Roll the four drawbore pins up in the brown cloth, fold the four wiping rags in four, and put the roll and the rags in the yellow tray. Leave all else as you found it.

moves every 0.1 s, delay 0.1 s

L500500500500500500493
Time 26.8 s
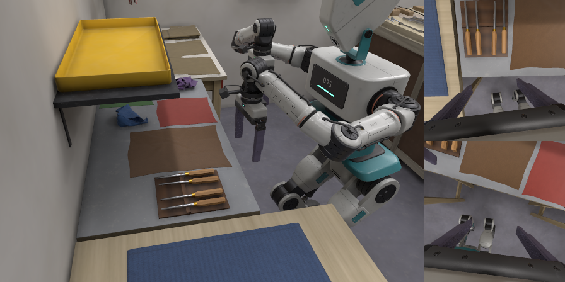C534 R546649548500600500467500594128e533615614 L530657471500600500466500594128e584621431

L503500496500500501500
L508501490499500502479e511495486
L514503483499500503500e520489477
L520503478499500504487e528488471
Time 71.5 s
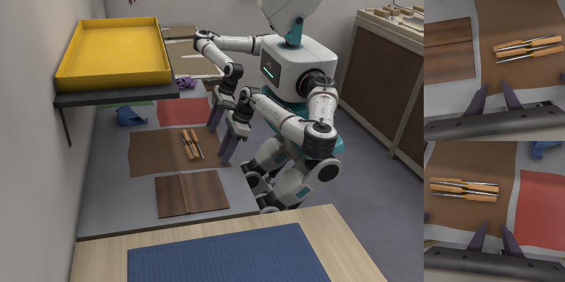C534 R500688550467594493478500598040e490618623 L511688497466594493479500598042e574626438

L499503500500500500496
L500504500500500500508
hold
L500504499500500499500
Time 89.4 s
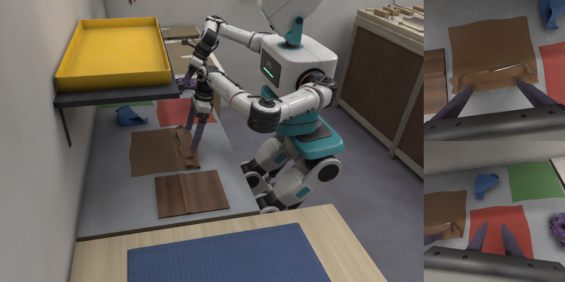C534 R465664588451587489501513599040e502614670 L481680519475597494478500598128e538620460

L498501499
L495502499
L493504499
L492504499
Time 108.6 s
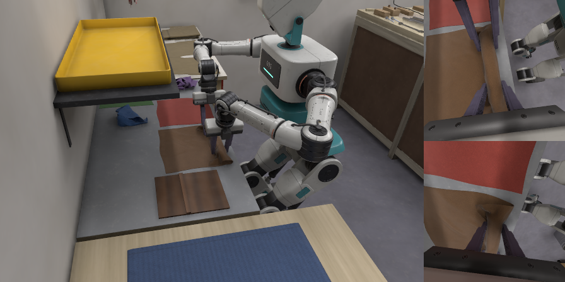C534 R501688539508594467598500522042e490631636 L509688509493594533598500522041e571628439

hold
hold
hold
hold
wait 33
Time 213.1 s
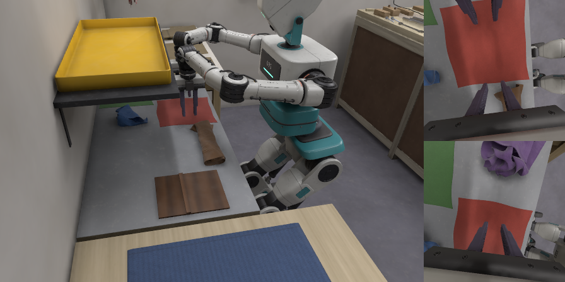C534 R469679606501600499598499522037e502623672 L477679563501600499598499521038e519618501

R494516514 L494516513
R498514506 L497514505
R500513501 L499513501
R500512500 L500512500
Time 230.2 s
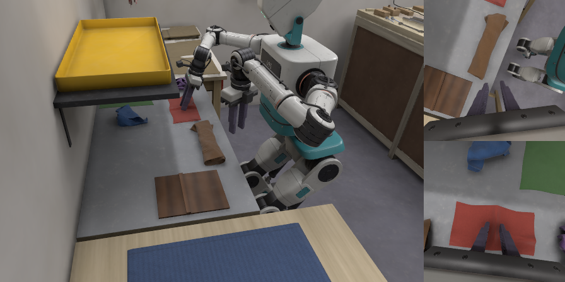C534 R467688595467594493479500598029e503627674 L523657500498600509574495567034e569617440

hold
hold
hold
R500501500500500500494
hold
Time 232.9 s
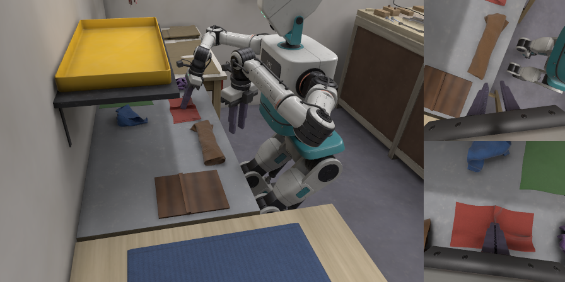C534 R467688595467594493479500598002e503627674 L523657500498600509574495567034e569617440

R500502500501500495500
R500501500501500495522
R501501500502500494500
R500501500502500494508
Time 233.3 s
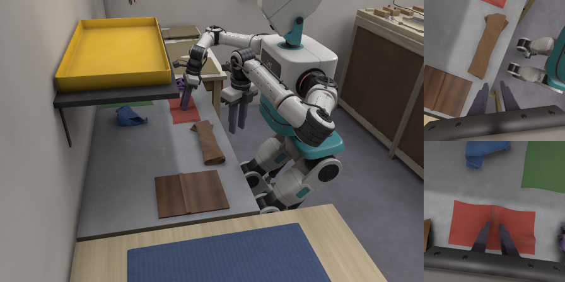C534 R467688595473596494479500598027e502627673 L523657500498600509574495567034e569617440

R500501500501500495500
R500501500501500495509
R500501500501500495500
R499501500501500495500
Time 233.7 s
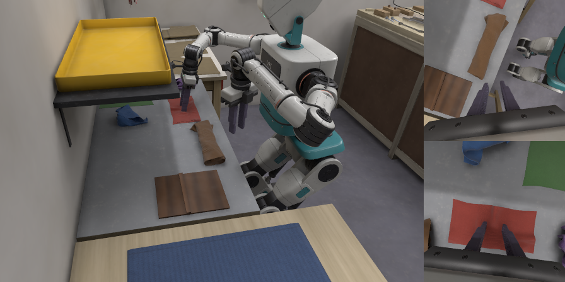C534 R467689595483598496479500598044e501626670 L523657500498600509574495567034e569617440

R499501500501500494500
R500502500501500494500
R500504500501500495500
R500504500501500495500
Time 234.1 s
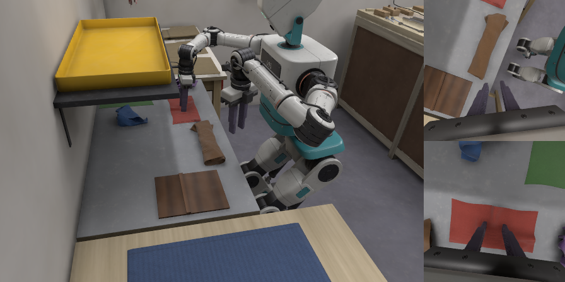C534 R467689595491600498479500598044e499626667 L523657500498600509574495567034e569617440

R500504500
hold
R500504500
hold
R500504500500500500492
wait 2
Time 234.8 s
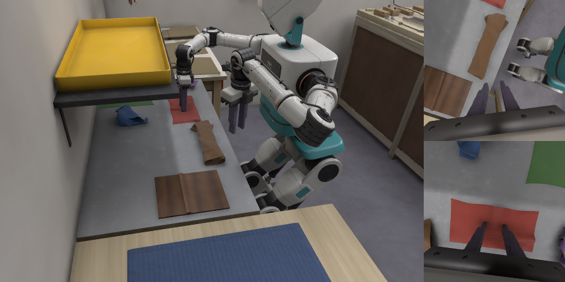C534 R467689595495600499479500598044e498626666 L523657500498600509574495567034e569617440

hold
hold
hold
R500504500500500500496
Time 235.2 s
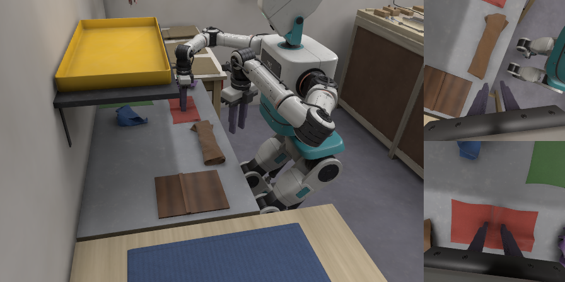C534 R467689595495600499479500598036e498626666 L523657500498600509574495567034e569617440

hold
R500504500500500500493
hold
R500504500500500500494
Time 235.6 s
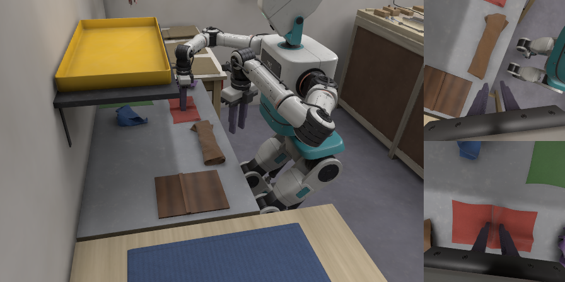C534 R467689595495600499479500598027e498626666 L523657500498600509574495567034e569617440

hold
R500504501500500500494
hold
hold
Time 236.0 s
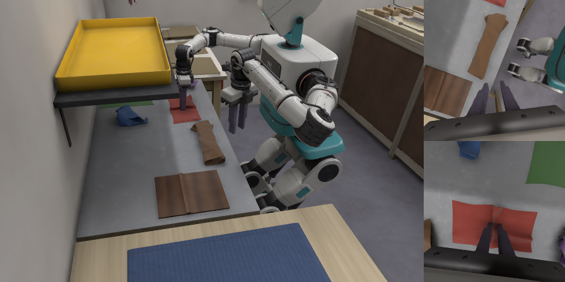C534 R467689595495600499479500598017e498626665 L523657500498600509574495567034e569617440

hold
hold
R500504500500500500506
hold
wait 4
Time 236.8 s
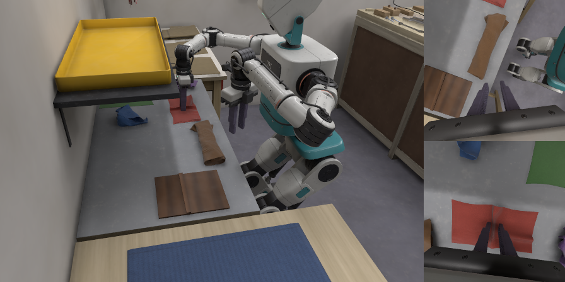C534 R467689595495600499479500598022e498626665 L523657500498600509574495567034e569617440

R500504501500500501508
hold
R500504501500500500508
hold
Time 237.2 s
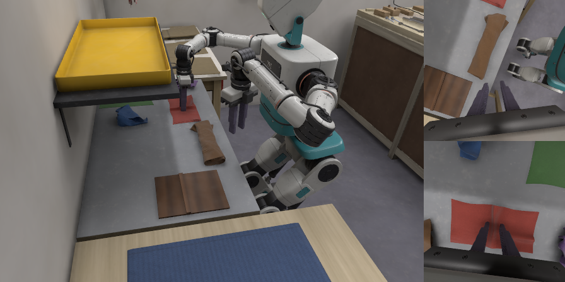C534 R467689595495600499479500598036e498626666 L523657500498600509574495567034e569617440

R500503501500500500509
hold
R500502501500500500504
R500500502 L498500502500498500500
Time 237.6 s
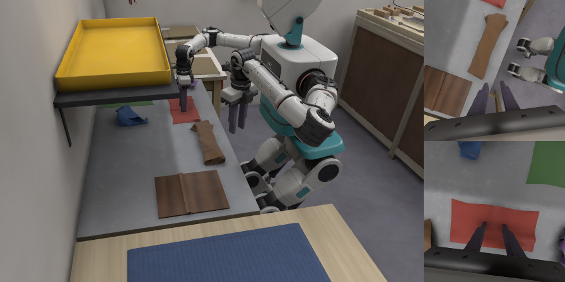C534 R467689595495600499479500598048e498626666 L523657500498600509574495567034e569617440

R500498502500500501500 L496501504500496501500
R501490503500500502500 L492503510500493501500
R501481505499500503500 L486505518500490501500
R501479508499500503500 L481507524500488501500
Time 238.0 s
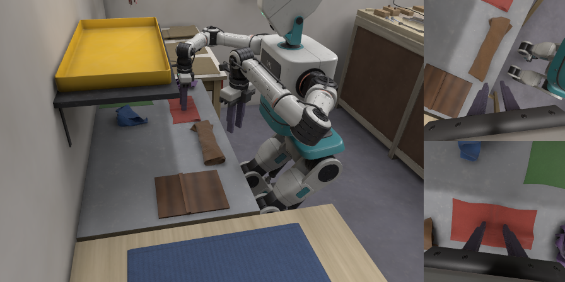C534 R467686596493600499479500598049e499626666 L520658503497600509568496573034e567617441

R500480512500500502500 L479508527500486502500e474494514
R498479518500500502500 L476508530500485503500
R497480526500500502497 L473508535501484503500
R496481533499500502500 L471509539502484503500
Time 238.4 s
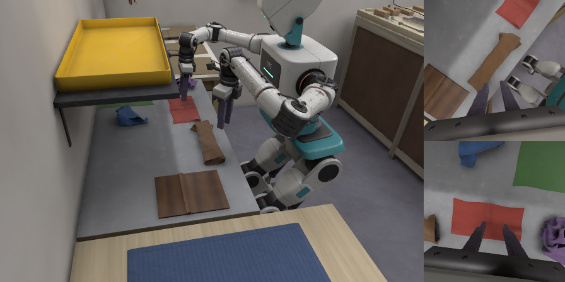C534 R467677603489599498479500598049e502622672 L510661515492599507551498586034e555614447

R495481537499500502500e521492526 L471510540501484503500
R494482538500500502500 L471510540501484503500
R494485536500500502500 L471510538501484504500
R495488533500500502500 L473511536502485503500
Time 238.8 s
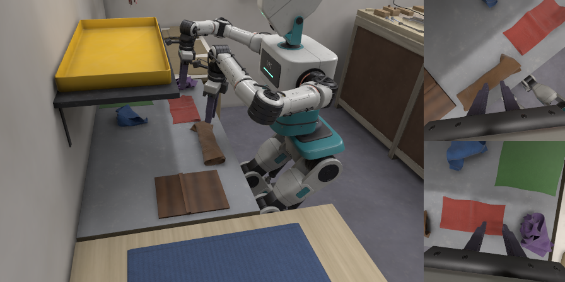C534 R465669619486599496478500598046e511620683 L498666533487599506528498596034e539613460

R495489529500500502497 L475511534503486502500e479500529
R495489527500500502500 L477511532503487502500e482500528
R496490527 L477511531502487503500e483501529
R496491526500500501500 L478512531502488502500e484503530
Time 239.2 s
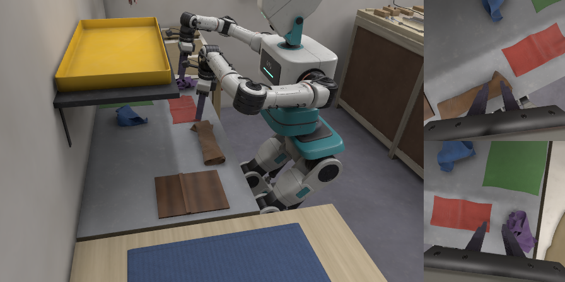C534 R463664632483598496478500598043e518620690 L487671548483598505507496600034e529613474

R496492525500501502500 L478512530502488502500
R496494524 L479512529502487502500
R496495523500500502497 L480512528503488502500
R496496518 L483511522502490502500
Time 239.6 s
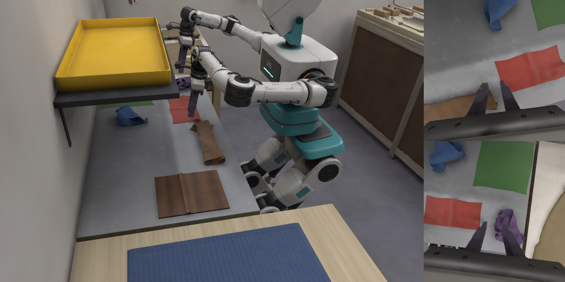C534 R461660642481598496479500598043e524620694 L477676561480598504488494599034e522615488

R498497513 L488508516502492502500
R499499507 L494504509
hold
hold
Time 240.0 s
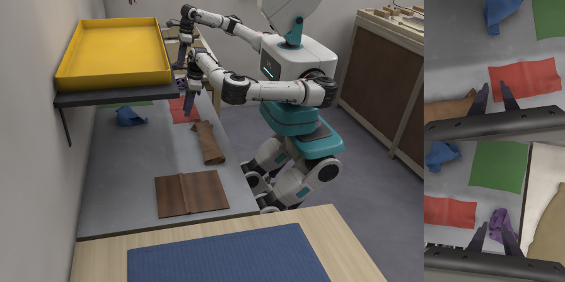C534 R460659647480598495479500598040e527620696 L473679567478597504479491597034e520617496

R500500500 L500500499500500500500
L500500500
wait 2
L500505500500500498500
L500510500501500495500
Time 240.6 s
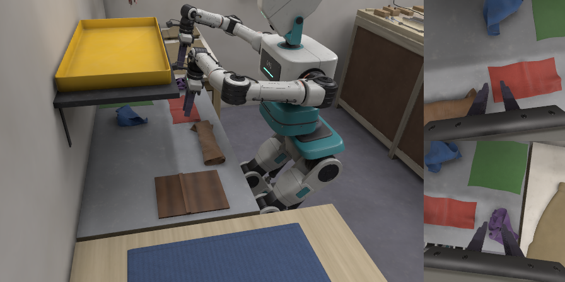C534 R460659647480598496479500598040e527620696 L473679567478597504479491597034e520617496

L501515501502501491500
L501516501502501490500
L501514501501501492500
L501512501501501494500
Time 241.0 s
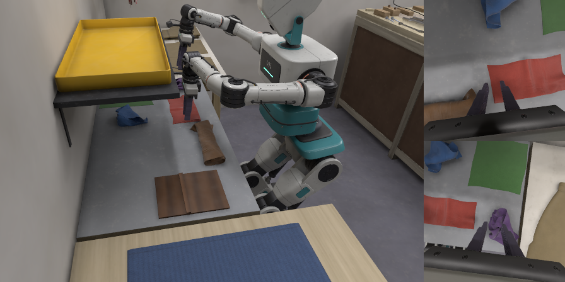C534 R460659647480598496479500598040e527620696 L473685567489599506479492597034e519621498

L501510500
L501508500
L500504500
L500503500
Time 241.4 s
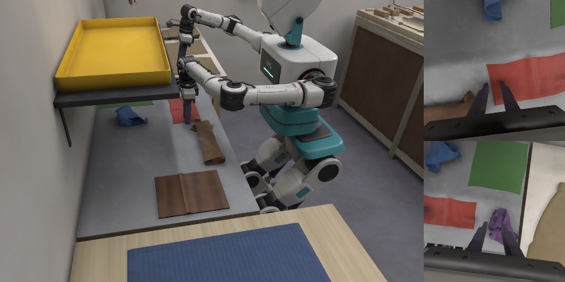C534 R460659647480598496479500598040e527620696 L474689567495600507479492597034e518624499

hold
hold
L500503501500500500497
L499503502500500500493
L499503503
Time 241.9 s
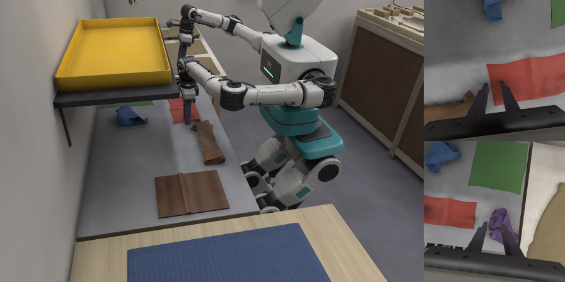C534 R460659647480598496479500598040e527620696 L474689567495600507479492597034e518624500

L499503504501500500488
hold
L500503504501500500493
L500503505
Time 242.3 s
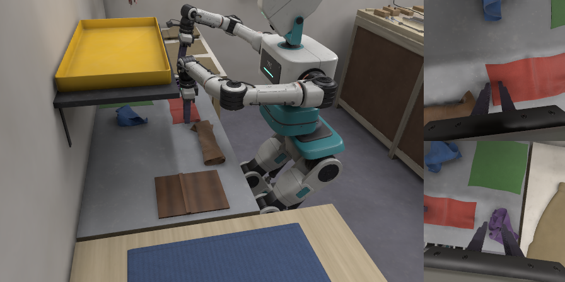C534 R460659647480598496479500598040e527620696 L473689568495600507479492597017e518624501

L500503504500500501495
L499503504
L499503503500500500495
L500503503
